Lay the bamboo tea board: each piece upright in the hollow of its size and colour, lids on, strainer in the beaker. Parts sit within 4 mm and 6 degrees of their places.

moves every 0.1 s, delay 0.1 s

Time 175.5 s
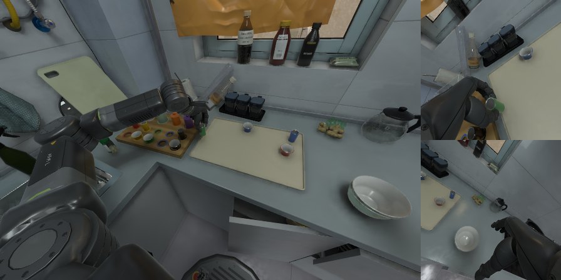C544 R603554281500600500551500586096t515488623i521606624m504606625r487607622l472604602e628541199 L481593374500600500466500406024t515472624i523434625m506433625r490458556l478459551e399556323 E532537

L465475509500492500500
L456482511500489500500
L450489512500487500500
L449495513500486500500
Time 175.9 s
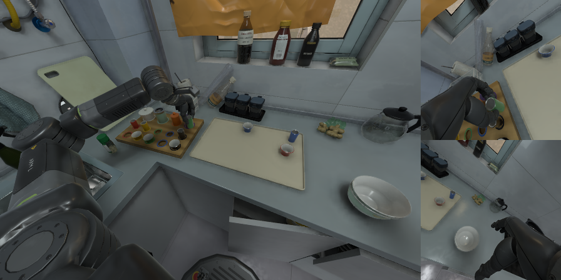C544 R603554281500600500551500586096t515488623i521606624m504606625r487607622l472604602e628541199 L464585379500600500479500402024t515472624i523434625m506433625r490458556l478459551e392554316 E532537

L449499513500486500500
L448501513500485501500
L449504513500486501500
L449507513500486501500
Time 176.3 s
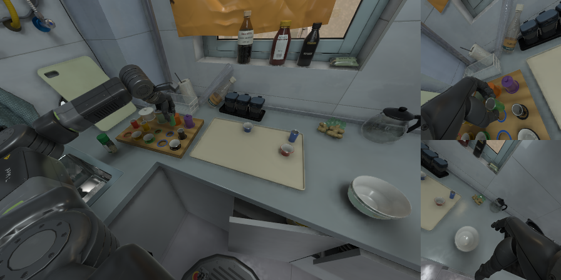C544 R603554281500600500551500586096t515488623i521606624m504606625r487607622l472604602e628541200 L442586384500600499500499400024t515472624i523434625m506433625r490458556l478459551e385553308 E532537

L452510512500488500500
L457514511500490500500
L469518508501493500500
L482519504501496501500
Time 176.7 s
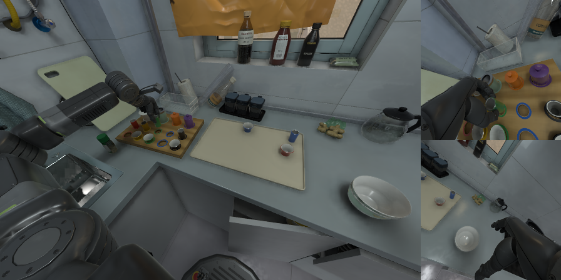C544 R603554281500600500551500586096t515488623i521606624m504606625r487607622l472604602e628541200 L425592389500600499515499401024t515472624i523434625m506433625r490458556l478459551e381551302 E532537

L493515501
L499510499
L501505499
L501502499500500500500
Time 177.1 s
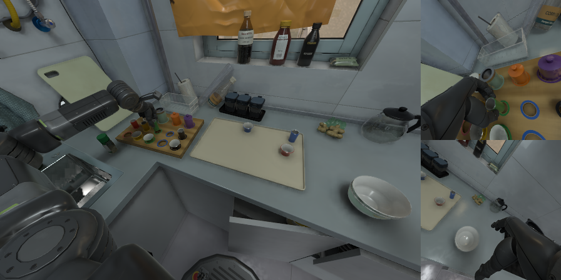C544 R603554281500600500551500586096t515488623i521606624m504606625r487607622l472604602e628541200 L423597389499600500516500401024t515472624i523434625m506433625r490458556l478459551e380551301 E532537

hold
L501499499
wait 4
L501498499
hold
Lt500489497i500505499r500499500
hold
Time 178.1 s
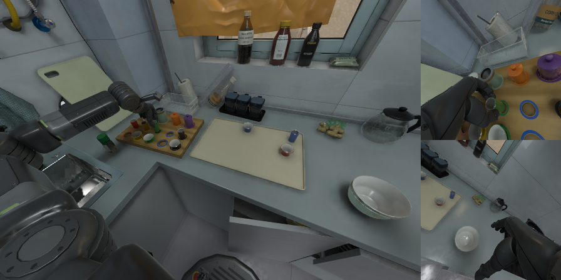C544 R603554281500600500551500586096t515488623i521606624m504606625r487607622l472604602e628541200 L423598389499600500516500401024t515472624i524434625m506433625r490458556l478459551e381551301 E532537

hold
L501502499
L501505499
L501507499
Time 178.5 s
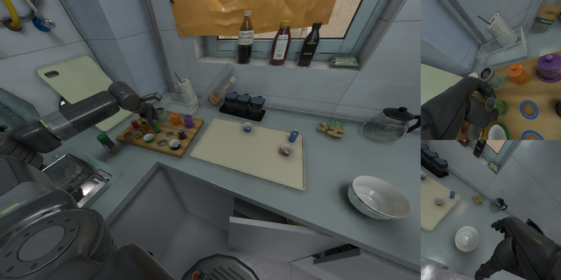C544 R603554281500600500551500586096t515488623i521606624m504606625r487607622l472604602e628541200 L423599390499600500516500401023t515472624i524434625m506433625r490457556l478459551e381551301 E532537

L500507499
L500506499
L500504499t501492498i499504499m500504499
L500502499t500497500i500501500m500501500
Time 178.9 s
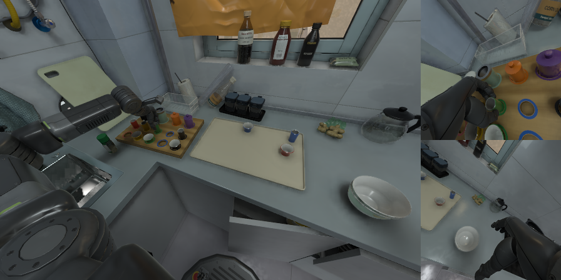C544 R603554281500600500551500586096t515488623i521606624m504606625r487607622l472604602e628541200 L423602389499600500516500401023t515472624i524434625m506433625r490457556l478459551e381551301 E532537

L500501499t500501500i500499500m500499500
Lt500501500i500499500m500499500
Lt500502500i500498500m500498500
Lt500502500i500497500m500498500
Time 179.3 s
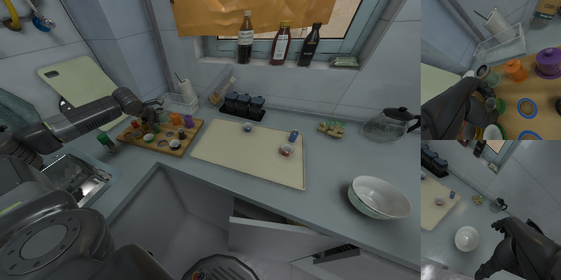C544 R603554281500600500551500586096t515488623i521606624m504606625r487607622l472604602e628541200 L423603389499600500516500401027t514474624i524433625m506432625r490457556l478459551e381551301 E532537

Lt500506500i500494500m500494500r500501501l500501501
Lt500507500i500493500m500494500r500502504l501502503
Lr500501503l501502505
Lr500501506
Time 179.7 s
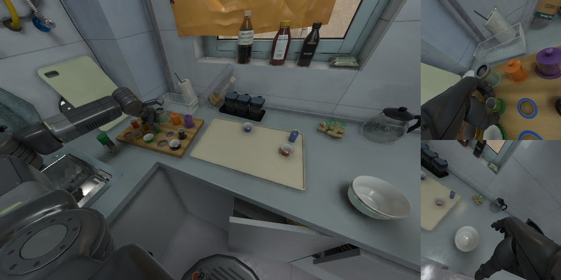C544 R603554281500600500551500586096t515488623i521606624m504606625r487607622l472604602e628541200 L423603389499600500516500401040t514480624i524426625m506426625r490459559l479460553e380551301 E532537

Li499499500m500499500r500501505
L501495499t501501500r500501505l500500502
L501489499r500500502
L503482498r500500502l500500502
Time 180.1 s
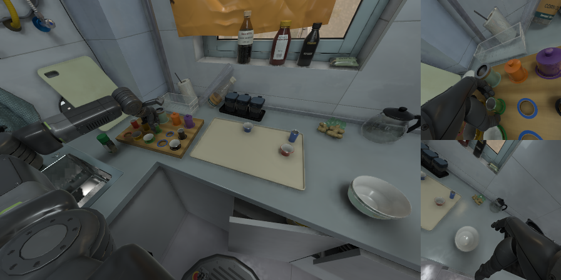C544 R603554281500600500551500586096t515488623i521606624m504606625r487607622l472604602e628541200 L423602389499600500516500401043t515482624i524424625m506424625r490460565l479461557e380551301 E532537

L508477497500501500500
L520476494500502500500t500506500i500495500m500494500l500500502
L535479490500504500500t500509500i500492500m500491500
L547486486500506500500i500493500m500493500
